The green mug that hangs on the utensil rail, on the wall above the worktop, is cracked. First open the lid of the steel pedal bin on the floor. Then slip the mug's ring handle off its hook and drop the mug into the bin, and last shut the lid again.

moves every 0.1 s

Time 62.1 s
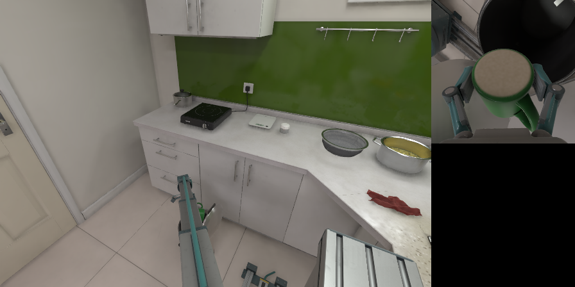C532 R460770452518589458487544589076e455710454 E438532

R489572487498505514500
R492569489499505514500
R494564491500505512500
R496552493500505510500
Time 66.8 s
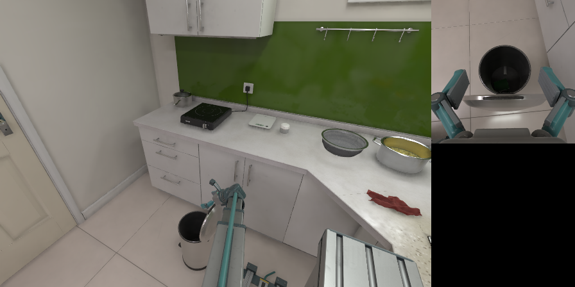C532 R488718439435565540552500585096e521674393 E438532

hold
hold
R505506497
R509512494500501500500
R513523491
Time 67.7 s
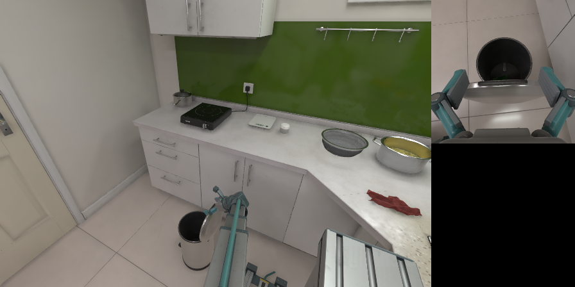C532 R492729436435564541553500585096e524683391 E438532

R498509501
hold
R500501500500500499460
R500500500500500500460
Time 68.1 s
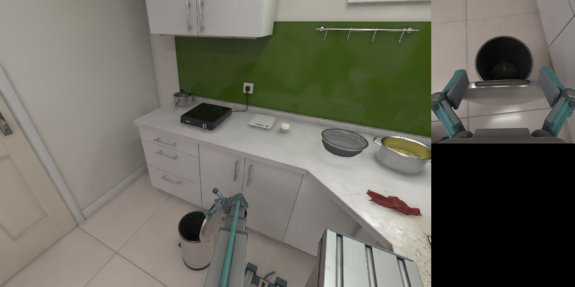C532 R492731437435565541553500585096e524685391 E438532

R500500500500500500460
R500500500500500500460
R500500500500500500460
R500500501500500500490
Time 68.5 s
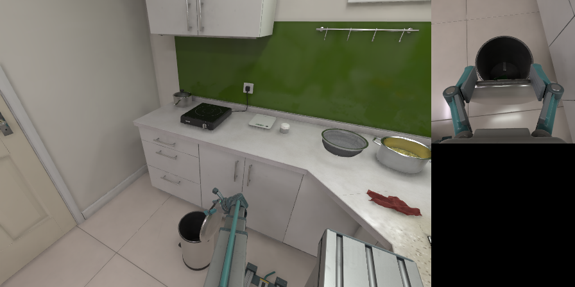C532 R492731437435565540553500585075e524685391 E438532

R500500501500500500490
R500500501500500500490
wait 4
R493500506500500499500
R483501512499501499500
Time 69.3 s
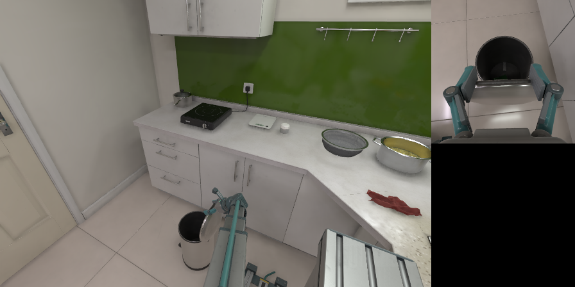C532 R491731437436565540553500585075e523685391 E438532

R469503522499501498500
R458506529498501497500
R449512535498500497500
R444519538498500496500
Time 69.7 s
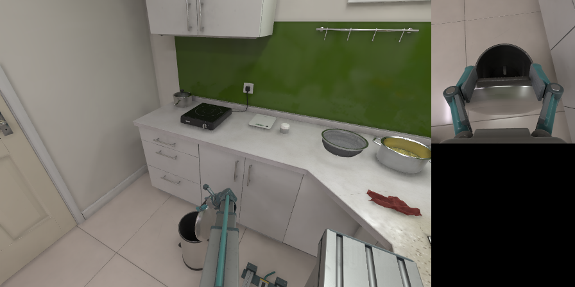C532 R478733446438568539553500585075e513685399 E438532

R443526539498500496500
R443532538498500496500
R446538536498500496500
R449544534498500496500
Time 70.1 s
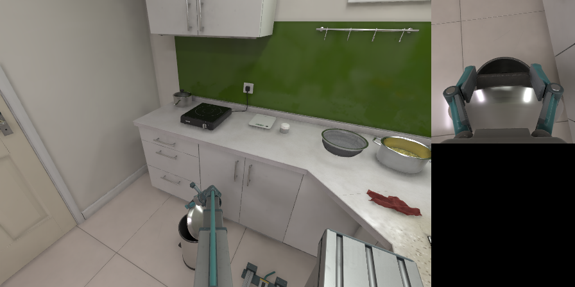C532 R460743457441572537554500584075e496691411 E438532

R453550532498500496500
R457554530497500496500
R462560527497499497500
R467564523497499496500
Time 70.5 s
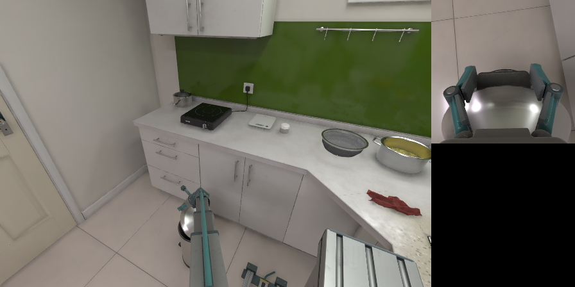C532 R446760465445575536554500584074e482704422 E438532

R473567519497499497500
R479568515497499496500
R485563511
R491555508498499497500
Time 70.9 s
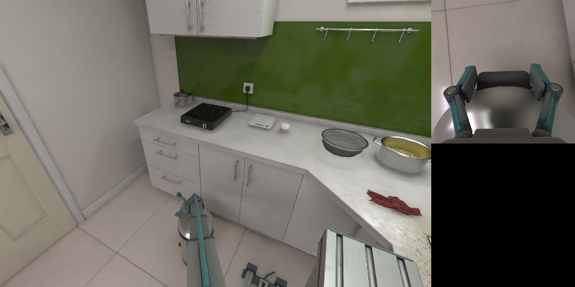C532 R439780470448578533554500584074e473721429 E438532

R495544505
R497535503499500498500
R499522502
R500512501
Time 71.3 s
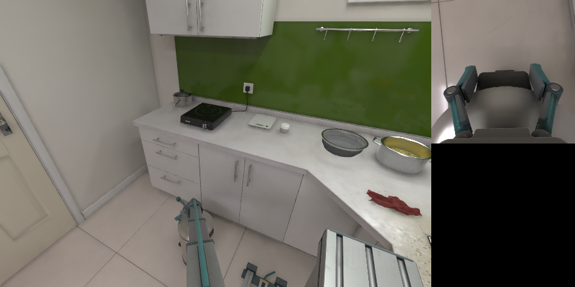C532 R438791471449580532554500584074e471732431 E438532

hold
hold
R500503501500500500522
hold
hold
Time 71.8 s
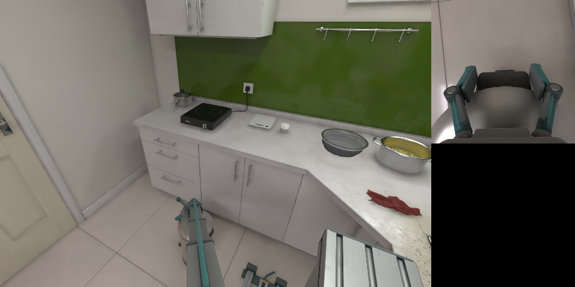C532 R438791471449580532554500584076e471732431 E438532

hold
hold
hold
R502496498
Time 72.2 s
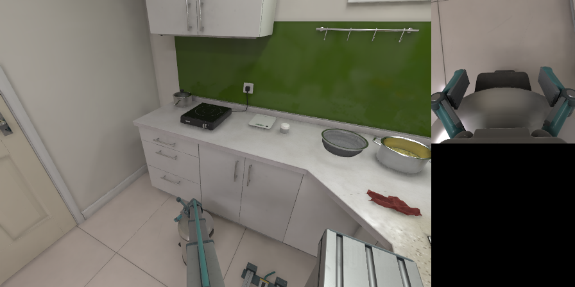C532 R438791471449580532554500584096e471733432 E438532

R503489496
R507479491501500501500
R510468484501500502500
R513459476
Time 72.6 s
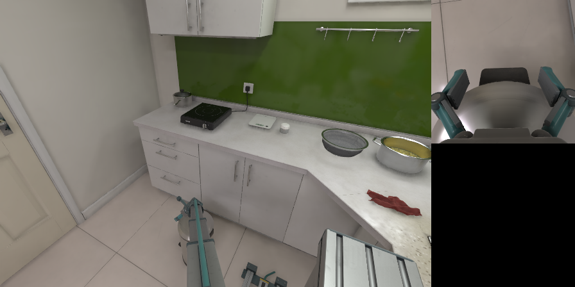C532 R439788469449579533554500584096e473728429 E438532

R516452470501500502500
R518448467
R519446465500500500500
R518448466
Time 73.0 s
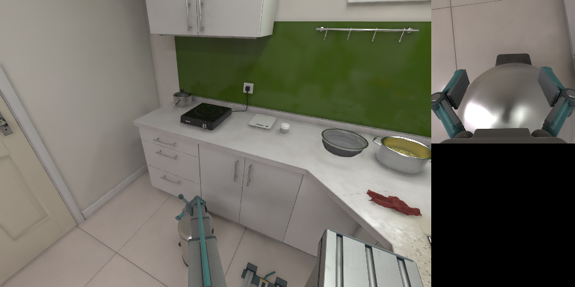C532 R445770459447578534554500584096e478714418 E438532

R517452468499500498500
R514459474499500498500
R511469479
R507479487499500499500
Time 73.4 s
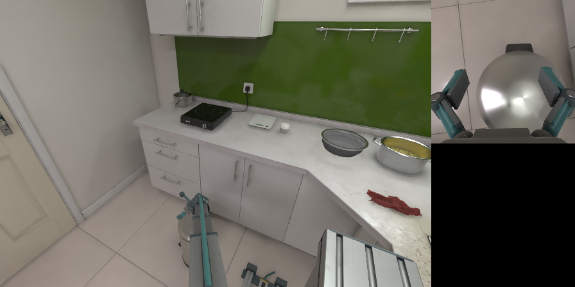C532 R450758451449579533554500584096e482700409 E438532

R504489493
R502496497
hold
hold
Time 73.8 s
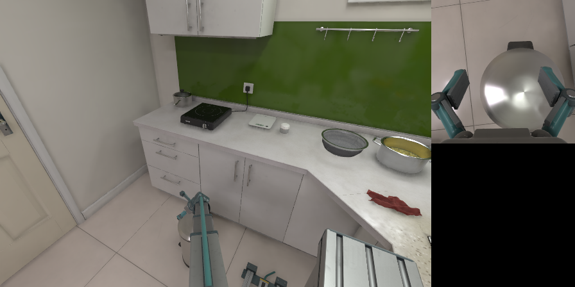C532 R451754448449580532554500584096e483698407 E438532

hold
hold
hold
hold
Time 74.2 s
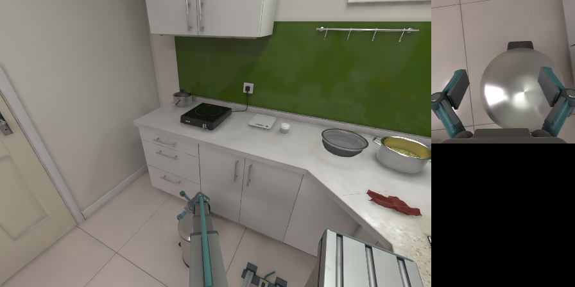C532 R451754448449580532554500584096e483698407 E438532

hold
hold
hold
hold
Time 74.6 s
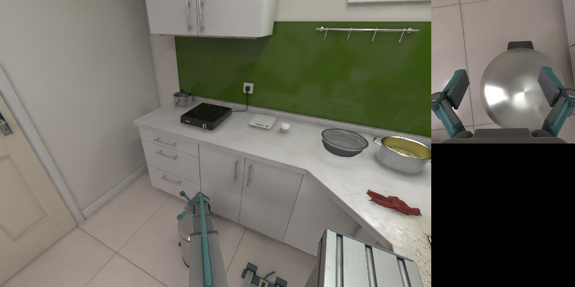C532 R451754448449580532554500584096e483698407 E438532

done
